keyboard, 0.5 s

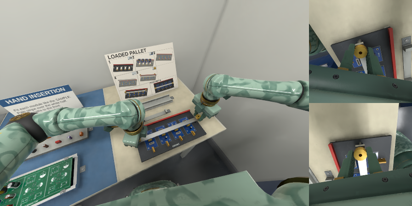R 227 452 288, 1 100 0, 46 0 -89, 26. L -74 453 169, 0 100 1, 16 -1 99, 25. Base. Head -10 50. Camera 522, 0 77 64, 100 0 0

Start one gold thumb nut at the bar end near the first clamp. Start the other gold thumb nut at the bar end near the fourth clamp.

R> z15 L> z15
